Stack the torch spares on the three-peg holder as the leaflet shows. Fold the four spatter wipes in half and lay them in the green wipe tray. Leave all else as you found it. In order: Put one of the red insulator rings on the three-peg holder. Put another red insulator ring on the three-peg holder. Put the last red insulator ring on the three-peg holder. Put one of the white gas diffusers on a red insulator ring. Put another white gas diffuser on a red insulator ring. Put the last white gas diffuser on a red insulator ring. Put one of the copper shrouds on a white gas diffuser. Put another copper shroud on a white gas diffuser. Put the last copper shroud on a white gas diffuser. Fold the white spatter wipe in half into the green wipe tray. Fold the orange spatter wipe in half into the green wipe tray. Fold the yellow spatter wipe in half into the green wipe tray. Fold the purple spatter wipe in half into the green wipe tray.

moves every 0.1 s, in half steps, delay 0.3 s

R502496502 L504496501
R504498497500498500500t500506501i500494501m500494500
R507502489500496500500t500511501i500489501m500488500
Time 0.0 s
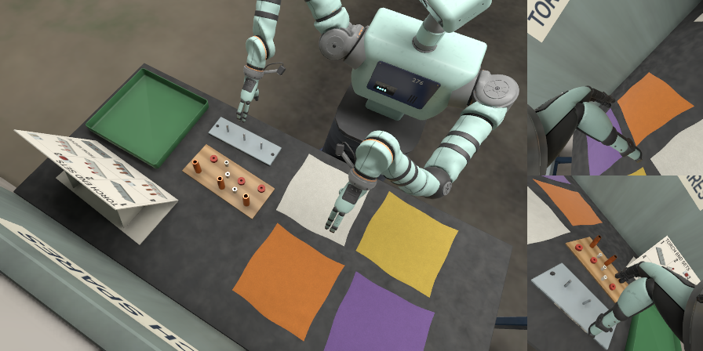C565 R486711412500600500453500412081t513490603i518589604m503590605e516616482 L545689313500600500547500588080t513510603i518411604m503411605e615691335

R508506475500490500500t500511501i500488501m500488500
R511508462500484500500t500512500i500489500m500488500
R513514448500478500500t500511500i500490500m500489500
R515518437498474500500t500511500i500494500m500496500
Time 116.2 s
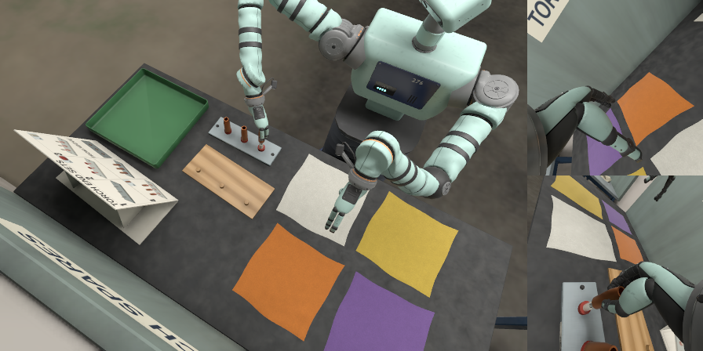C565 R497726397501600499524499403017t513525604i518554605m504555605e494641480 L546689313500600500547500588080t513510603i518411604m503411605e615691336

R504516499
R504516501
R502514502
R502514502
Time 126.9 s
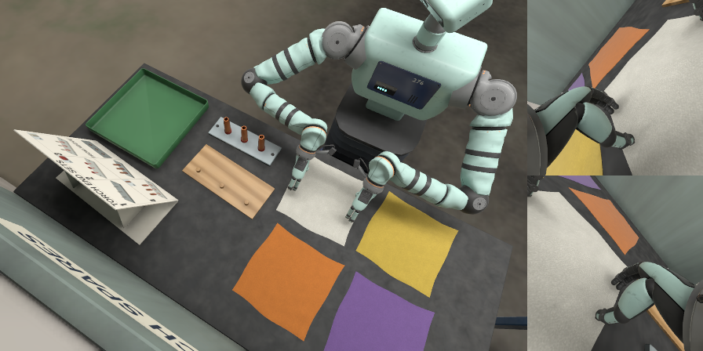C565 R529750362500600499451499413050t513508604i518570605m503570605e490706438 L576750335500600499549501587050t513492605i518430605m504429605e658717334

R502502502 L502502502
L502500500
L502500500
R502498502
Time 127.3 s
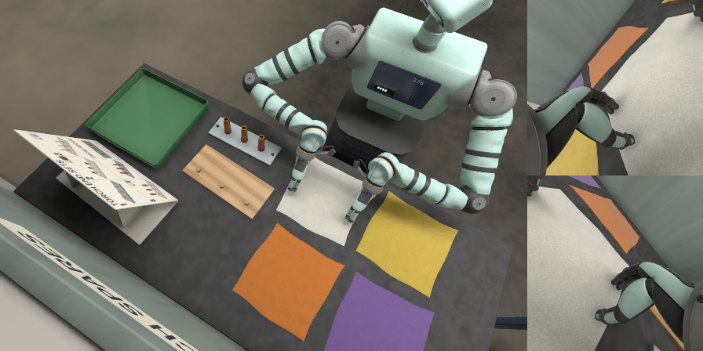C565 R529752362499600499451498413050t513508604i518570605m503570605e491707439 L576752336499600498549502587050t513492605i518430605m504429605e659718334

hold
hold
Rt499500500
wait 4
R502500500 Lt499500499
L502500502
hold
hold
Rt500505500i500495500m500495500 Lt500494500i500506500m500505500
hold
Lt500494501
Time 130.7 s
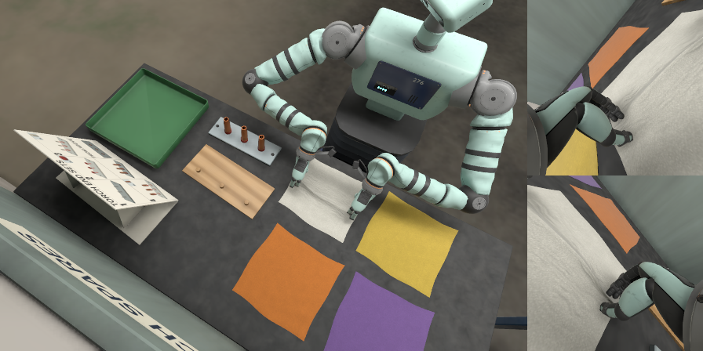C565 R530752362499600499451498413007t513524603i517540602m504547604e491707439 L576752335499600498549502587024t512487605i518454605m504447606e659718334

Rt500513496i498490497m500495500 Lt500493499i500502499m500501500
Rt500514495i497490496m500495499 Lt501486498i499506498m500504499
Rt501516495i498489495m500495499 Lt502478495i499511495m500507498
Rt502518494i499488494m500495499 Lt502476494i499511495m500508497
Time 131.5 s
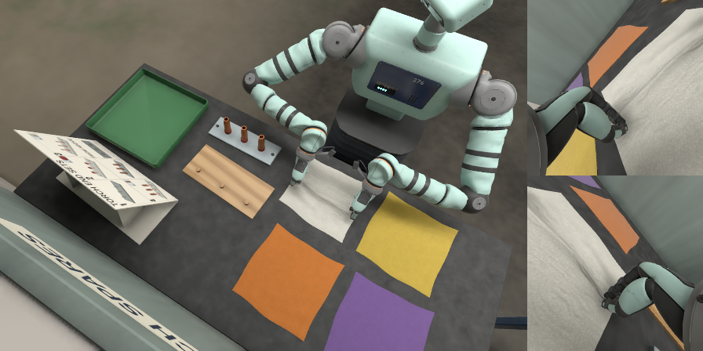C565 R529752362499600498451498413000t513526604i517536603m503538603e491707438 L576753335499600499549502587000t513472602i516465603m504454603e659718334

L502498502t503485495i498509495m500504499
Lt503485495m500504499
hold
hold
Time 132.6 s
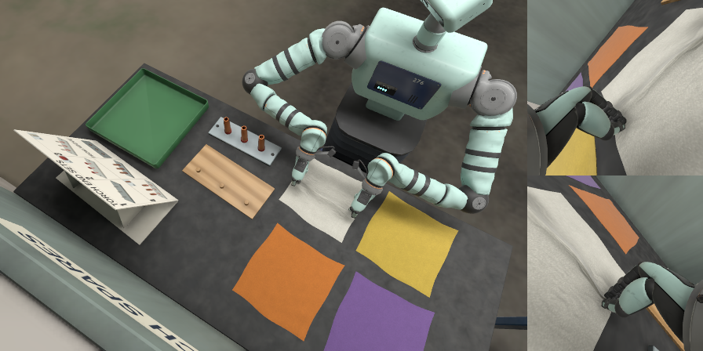C565 R529752362499600498451498413000t513526604i517536603m505538604e491707438 L576753335499600498549502587000t511468603i518464603m503461603e659718334

Rt500497502i501515504m499514503 Lt502508503i502485504m499480504
Rt499475502i501536505m500538503 Lt502527504i502461505m499460504
Rt500467500i502546502m499546501 Lt502536502i501454502m499458502
Rt500465498i501542498m498541498 Lt502541498i500454497m500462498
Rt501472495i501535493m497530495 Lt502537493i496463491m500472494
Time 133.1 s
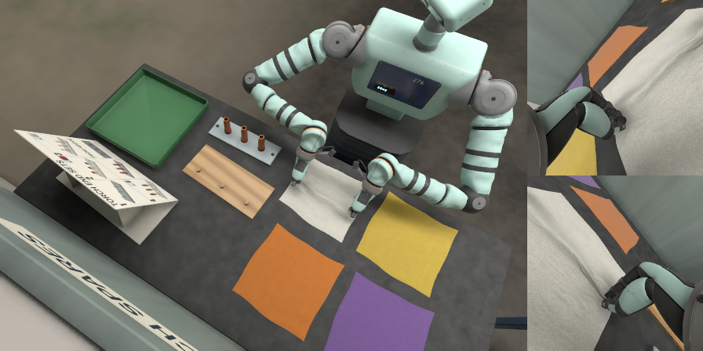C565 R530752362499600498451498413000t513526604i516538604m505540604e491707438 L576753335499600498549502587000t511468603i518462604m504458604e659718334

Rt501481494i500524491m498520494 Lt502533491i497483495m500490498
Rt500486495i500518493m498515496 Lt501526491i499499500m500500501
Rt500497499i500505498m500502500 Li501507503m500505502
Rt500517505i500488504m501488503 Lt499499500i501508503m500506501
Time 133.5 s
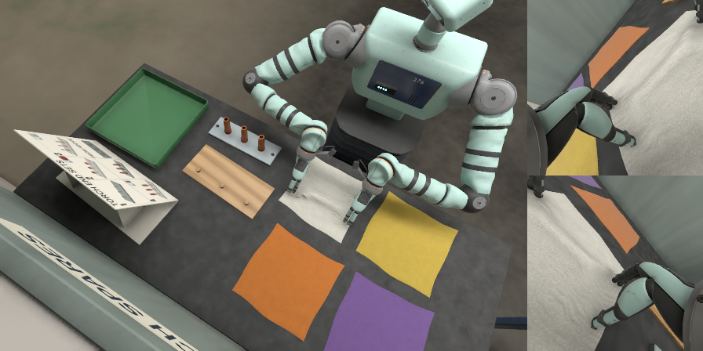C565 R530752362499600498451498413075t513495605i518582606m503583605e491707439 L576752335499600499549502587073t513499606i518413605m503413605e659718334

Rt500530507i500478507m501481504 Lt499490504m500507501
Rt500504502i500493503m501495503 Lt499488505m500507501
Rt500512502i500491502m501493501 Li500502501m500506501
Rt500517502i500491501m500494500 Li500504501
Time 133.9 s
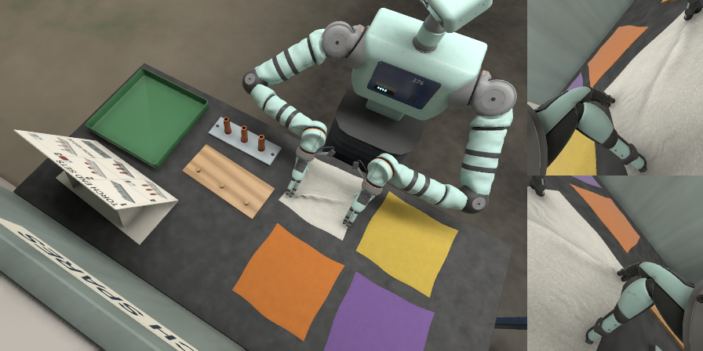C565 R529753362499600499451498413081t513486602i518595602m502592603e491708439 L576753335499600498549502587080t514520600i517412605m503410604e659718334

Rt500512502i500493501m500495500 Lt500485503i500511502m500506501
Rt500508501i500498500m500497500 Lt500473504i500519501m500511500
Rt500505500i500502499 Lt500479504i500513501m500509501
Rt500503500i500503499m500501500 Lt500487502i500506500m500506500
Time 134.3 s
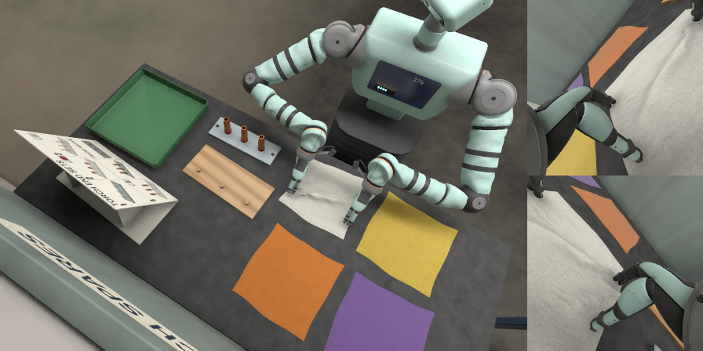C565 R530752362499600499451498413071t513497605i518579607m503582605e491707439 L576753335499600498549502587080t513511603i517414605m503414605e659718334

Rt500502500i500503499 Lt500494500
Rt500502500 Lt500498500i500498499
Rt500501500 Lt500499500i500497499m500499500
hold
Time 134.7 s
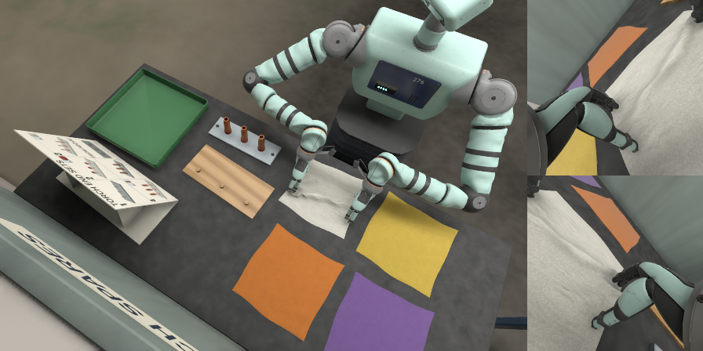C565 R530752362499600499451499413068t512498605i518578606m503579605e491707438 L576752336499600499549501587062t512500606i517428607m503422606e659718334

Lt500499500m500499500
Ri500501500 L502500500t500499500i500498500
Rt500501500 L502498500t500500499
L502494500
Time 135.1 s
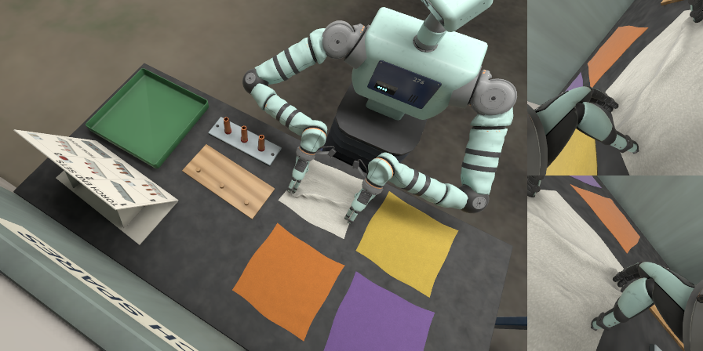C565 R530752362499600499451499413070t512497605i518580606m503578605e491707438 L576752336499600499549501587064t512502605i517426606m503423605e659718334

L502490502i500499500
L501490508i500496500m500497500
L502492516t500505500i500493500m500492500
L503496518i500493500
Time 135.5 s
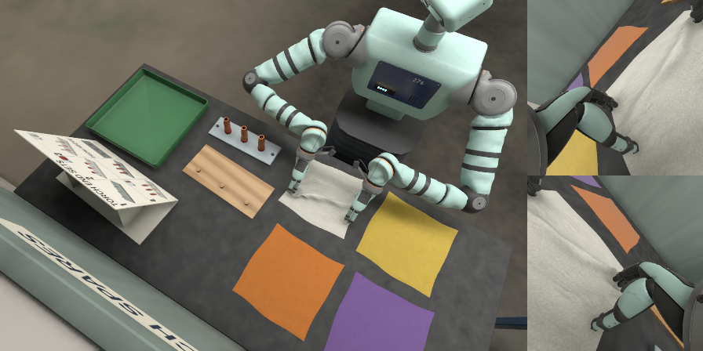C565 R530752362499600499451499413070t512496604i518580606m503578605e491707438 L576752336499600499549501587066t513502605i518424606m503422605e659718334

L502500516i500494500
L502504512
L501508508
L501508504
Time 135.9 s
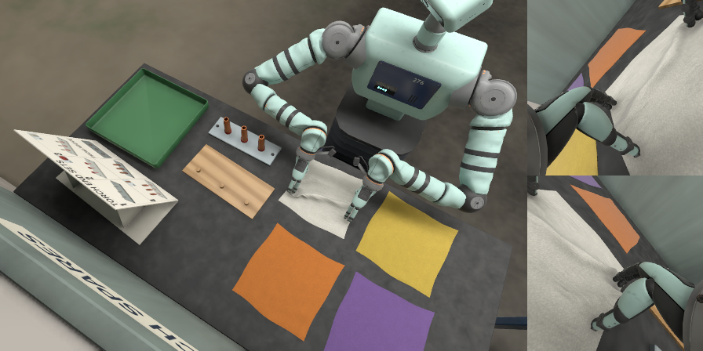C565 R530752362499600499451498413070t512496604i518580606m503578605e491707439 L576751338499600498549502587077t512506605i518417606m503415605e658719335

L502506500e501494494
Le501494494
hold
Li500498499
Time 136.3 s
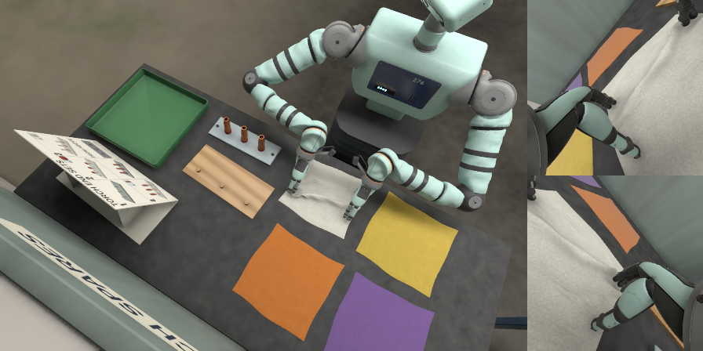C565 R530752362499600499451498413070t512496604i518580606m503578605e491707439 L576752340499600499549502587079t512507604i518416606m503414605e658720336

hold
Lt500501500
hold
Li500497498
Li500496498
Li500496498
Lt501500500i500495498m500501500
Rt500509501i500496500m500498500 Lt500494500i500502499m500506500
R500502500t501519501i500490501m500495500 Lt500488500i500508499m500512500
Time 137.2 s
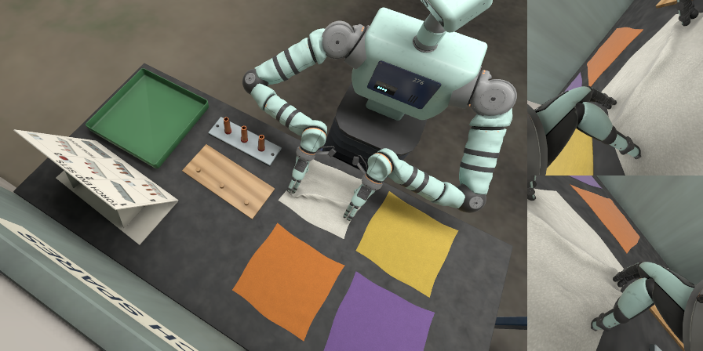C565 R530752362499600499451498413070t512497604i518580606m503578605e491708438 L576752340499600499549502587079t513507604i518416606m503415605e658719335

Rt501529499i499483500m500491499 L502504502t500487500
Rt502531499i499484500m500490500 Lt500489501i500511500m500513501
Rt502527497i500486499m500492500 L500504500t500501500i500512500m500499500
Rt502527493i500485496m500488498 Lt500498500i500506500m500501500
Rt503528491i500482495m500484498 Lt501485501i500505500m500504500
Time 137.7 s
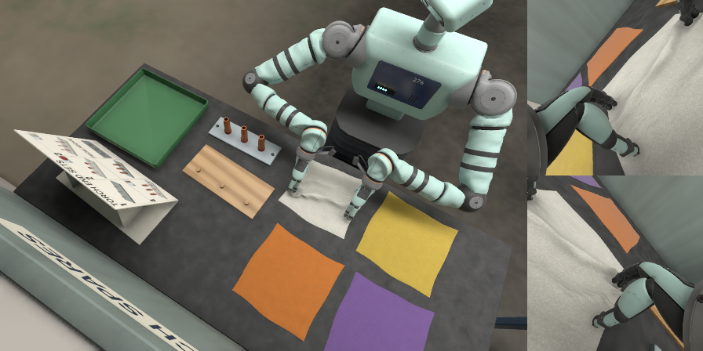C565 R530752362499600499451499413059t512503605i518573607m503575605e491707438 L576753340499600498549502587069t512503604i518422605m503419605e658719335

Rt501514496i500489497 Lt502473499i500510499m500508500
Rt500500501i500496499m500493500 Lt502465497i500515499m501510500
Rt499495503i500499501m500497501 Lt502467496i500514498m501510499
Rt499494503i500500501 L502506498t503469494i500511498m500510499
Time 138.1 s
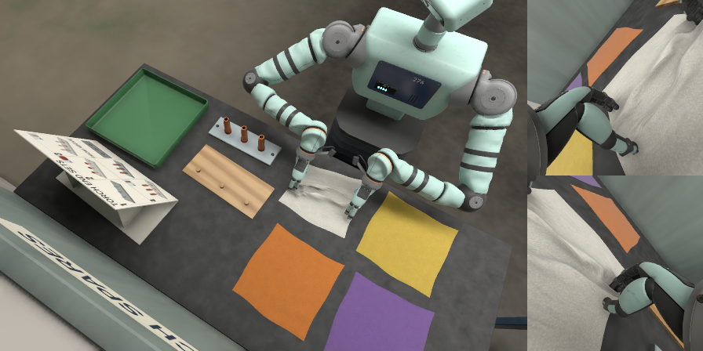C565 R530753362499600499451499413013t514533601i517555604m503561603e491708438 L576753340499600498549502587062t512502604i517431605m503423605e658719335

Rt499493503i500500501 Lt503472492i500511496m500512498
Rm500498501 Lt502481495i500509498m500512499
Lt500497500i500504500m500509500
Rt499496501 Lt499505503i500500502m500506501
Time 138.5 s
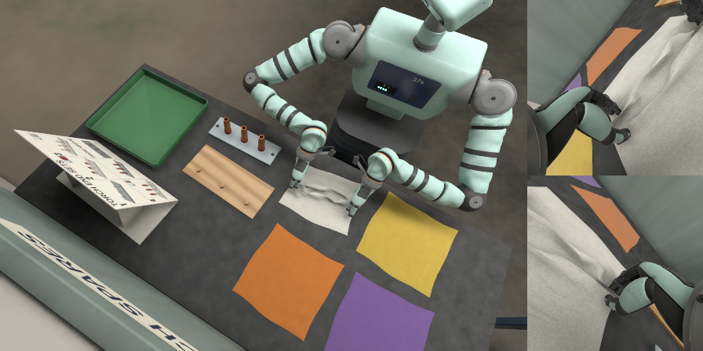C565 R530753362499600498451498413008t514532602i517552604m503554604e491708439 L576753340499600499549501587026t513478603i517446604m504433604e658719335

Rt499496501 Lt499507503
Lt499507502i500499501
Rt499496501 Lt499506502i500499501
Ri500501500 Lt500505501i500498500
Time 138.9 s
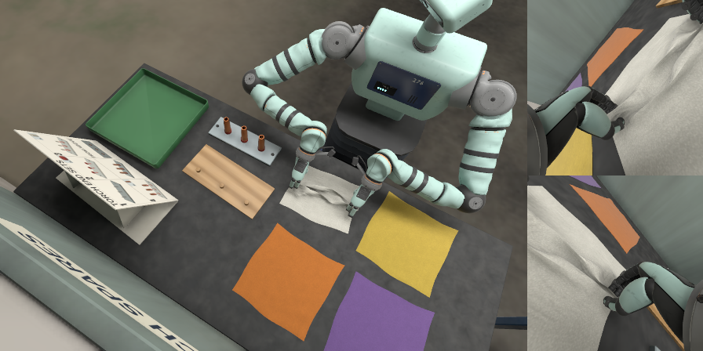C565 R529752362499600499451498413009t514530603i517552604m503552605e491708439 L576753339499600498549502587007t514465600i518451603m504439604e658719335

Lt500504501i500498500
Rt499496501 Lt500504501i500497501
Rt500502500i500497500m500498500 Lt500497500i500502500m500507500
Rt501511496i500491497m500495498 Lt501488497i500508498m500510499
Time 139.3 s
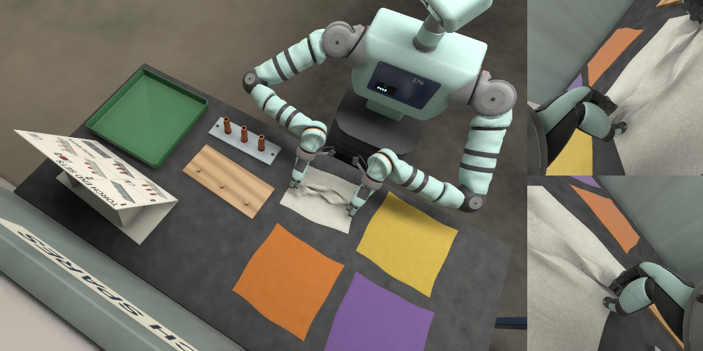C565 R529752362499600498451498413010t514530603i517552604m503552605e491708439 L576753339499600498549503587014t513471603i518450604m504438605e658719335

Rt502520492i500486495m500492497 Lt502480492i499514495m500513497
Rt502520491i500486495m500491497 Lt502482492
Lt502485493i499511495m500511497
Rt502519492m501493498 Li500512495m500508498
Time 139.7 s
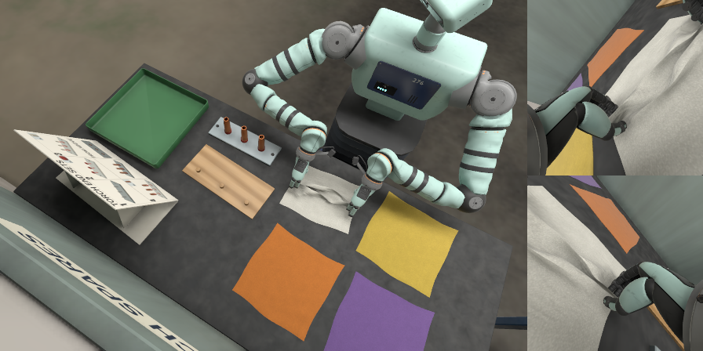C565 R529752362499600499451498413006t514532603i517550604m503551604e491708439 L576752339499600497549503587008t513467602i518453604m504440605e658719335

Ri498486495 Lt502485493m500508498
Rt502519491i498486494m501493497 Li500513495m500509498
Rt502520491i498485494 Lt502484493
Rm500493497 Lt502484492i499514494
Lt502483492m500509497
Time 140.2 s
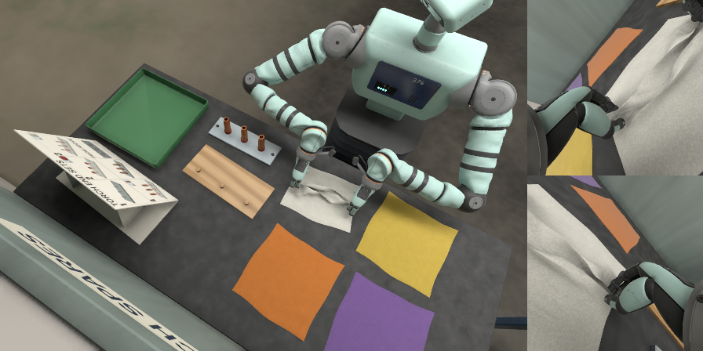C565 R530752362499600499451498413002t514534602i519549604m504547604e491708439 L576753339499600498549502587002t513465601i517453603m504446604e658719335

R498500502i498484493m500492497 L503500504
R498496502t502521490 L503496504
R500488502 L500490502t501482492i498515494
R500480502 L500480502m500507498
R500474502m500492496 L502474502
R502472502 L502474502t504481491i502516493m500504499
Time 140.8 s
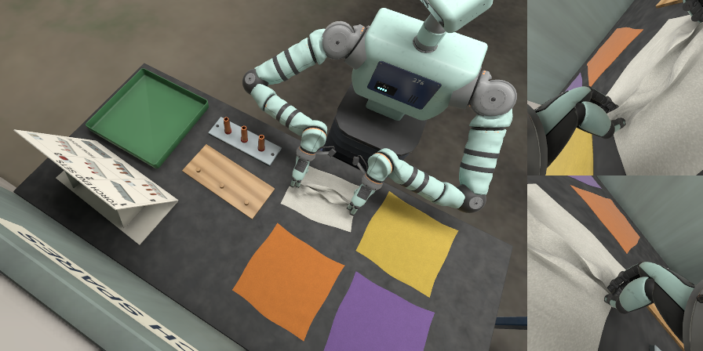C565 R530752362499600499451499413000t514534603i520548605m504546604e491707438 L576752340499600498549502587001t514465602i518453604m504449604e658719335

R502474500 L502474502
R502474500 L502474502t505480490i503517493m500505498
R502478502 L502478500
R502484502 L502484502
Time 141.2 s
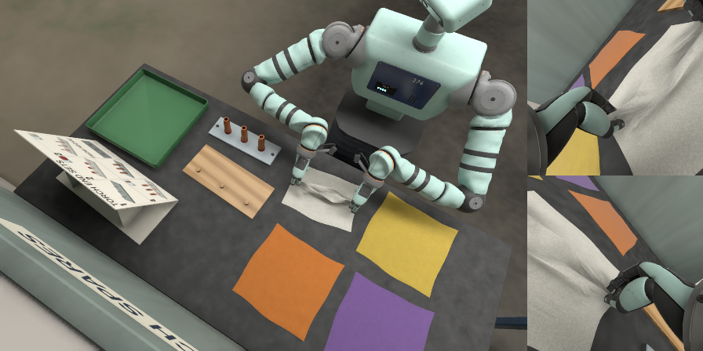C565 R530748362499600499451498413000t514534603i520547604m504546605e490706438 L576748340499600498549502587000t511465602i514453604m503453603e657719335

R500488500 L500490502t504479490
Li501517492
hold
Lm501504499
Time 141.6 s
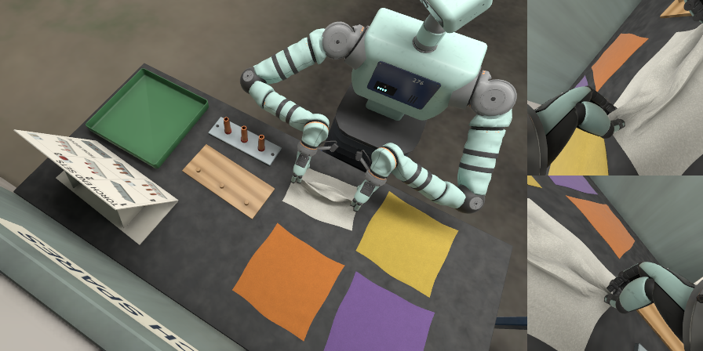C565 R530743362499600499451498413000t514534603i520547604m504546605e489704437 L576744340499600498549502587000t512466603i515454605m503454603e656718334

hold
Lt503478490m501505498
Li499517492
hold
Lt503478489i499518492
Lm500506497
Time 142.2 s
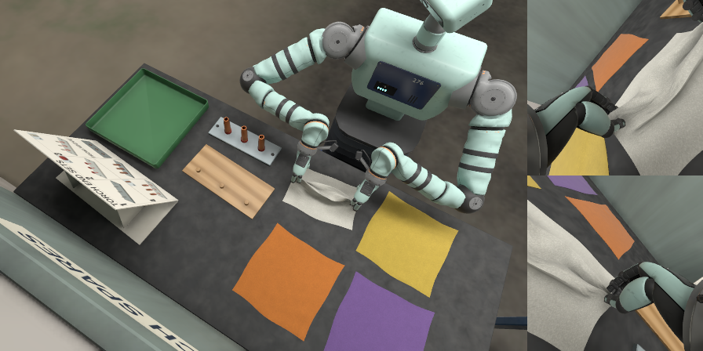C565 R529743362499600499451498413000t514534603i520547604m504546605e489703437 L576744340499600498549502587000t513465603i517454605m504454604e656718334

hold
hold
Li499518491
R502494502 L502494502
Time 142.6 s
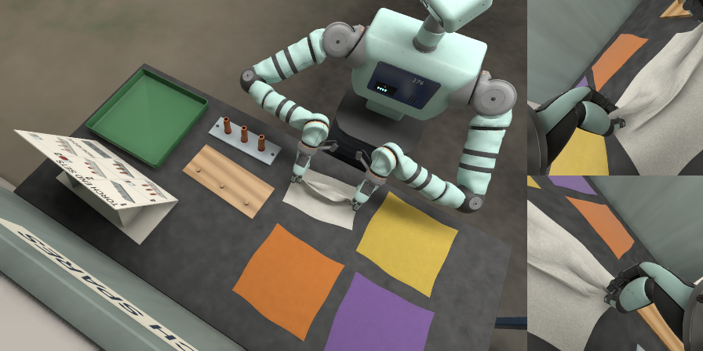C565 R529743362499600499451498413000t514534603i520547604m504546605e489703437 L576744340499600498549502587000t513465603i517454605m503454604e656718334

R502490500 L502490500
R500484498 L499482496
R499476496 L499474494i497518492
R499466494500498500500 L497466492
R497456492 L495458491502498500500e482478486
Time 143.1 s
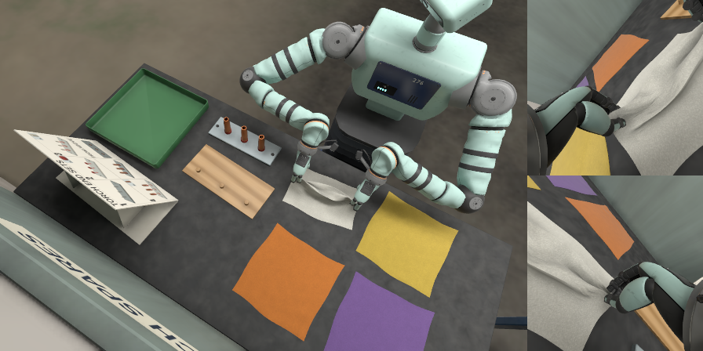C565 R529742362499600499451498413000t514534603i520547604m504546605e489703436 L576742339499600498549502587000t514465603i519455605m503454604e656718334

R497450490502498500500 L494448489502496500500t503477488i498518491m500507497
R494444487502498498500 L494442485
R494442485500496500500 L493440481500498498500
R495444480500496500500 L493442477500496498500t503476488
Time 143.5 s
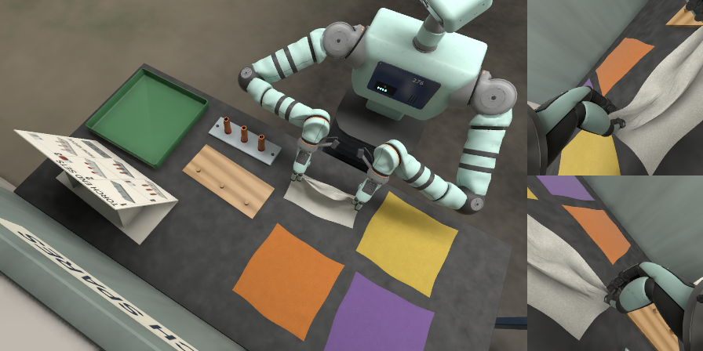C565 R529734360499600499452499412000t514534603i520547604m504546605e488699434 L575735337499600499548501588000t513465603i517455606m503454604e653715332

R495448477 L492448473
R496452470 L493454467
R495458464 L494458458
R494464458500502500500 L493464452500502500500
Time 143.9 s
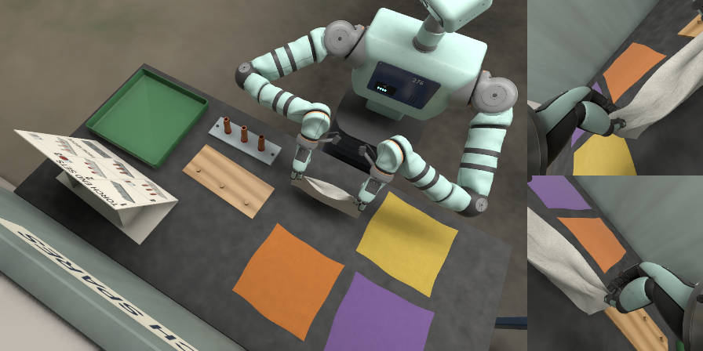C565 R527722356500600500454500411000t514534603i520547604m504546604e486692430 L573722332500600499546500589000t513465603i519455605m503455604e648707328

R495468454 L493470449i497518491
R495472450500502500500 L492472447500502502500e496500501
R494474446 L492474445500504502500
R494474446498504500500 L494476444
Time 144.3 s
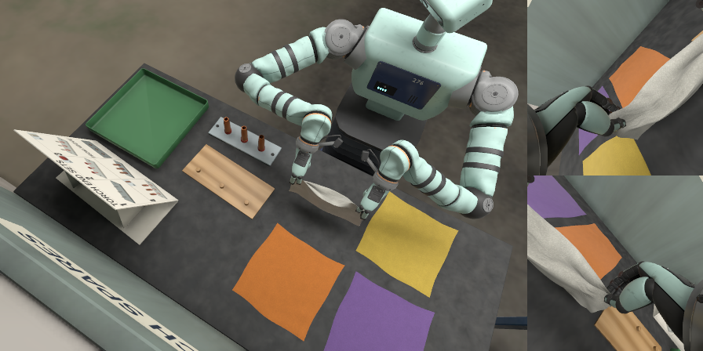C565 R525714347500600500453500412000t514534603i520547604m504546604e487686424 L571714322501600500547500588000t513465604i519455605m503455604e647701325

R495476448 L494476446498502500500
R497478454498502502500 L493478451498502500500
R496480460498502502500 L494480456498502500500
R497482468498502500500 L497484466
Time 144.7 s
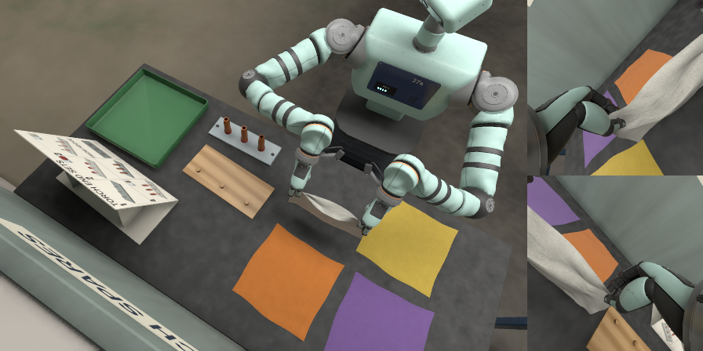C565 R523709335501600500451501413000t514534603i520547604m504546604e490684414 L568709309500600501549499587000t513465603i518455605m503455604e646699324

R499486478 L499488476498502502500
R500490486 L498490486
R499492492 L499492492
L500494500500500500500
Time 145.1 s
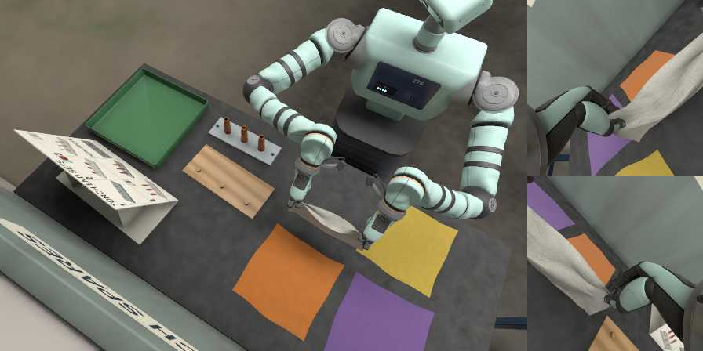C565 R522706326500600500450500414000t514534603i520547604m504546604e493682407 L567706300500600500550500587000t513465603i518455605m503455604e645696323

hold
hold
hold
hold
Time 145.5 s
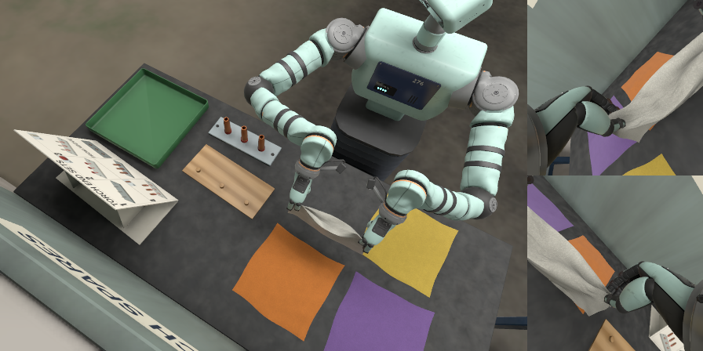C565 R522705324500600500450500413000t514534603i520547604m504546605e494681406 L566705298500600500551500586000t513465603i518455605m503455604e645695323

hold
R501498504
hold
hold
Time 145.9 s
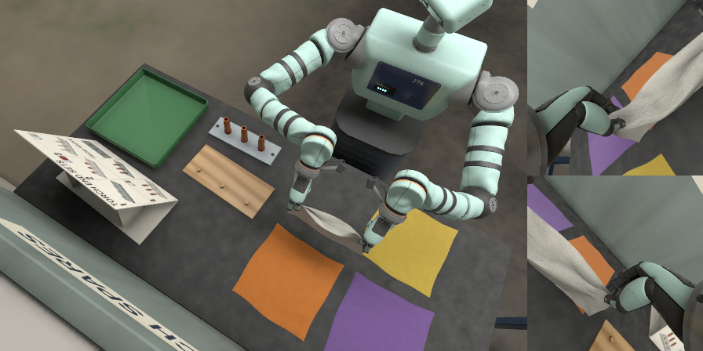C565 R522705324500600500450500413000t514534603i520547604m504546605e494681406 L566705298500600500551500586000t513465603i518455605m503455604e645695323

R502496502
hold
hold
hold
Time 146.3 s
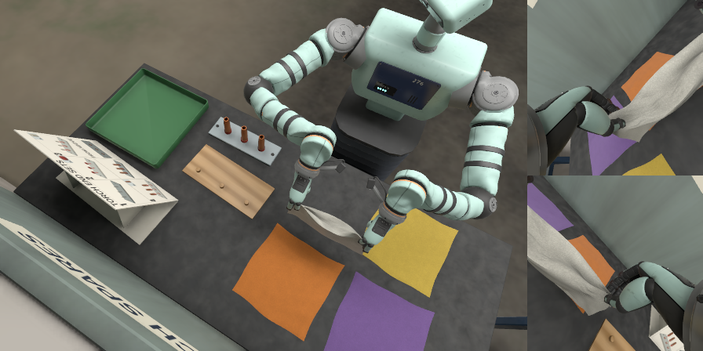C565 R522705325500600500450500413000t514534603i520547604m504546604e494681406 L566705298500600500551500586000t513465603i518455605m503455604e645695323

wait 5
B500498500
B499494500
L500496502 B498489500
B498482500
L497496507 B497476500
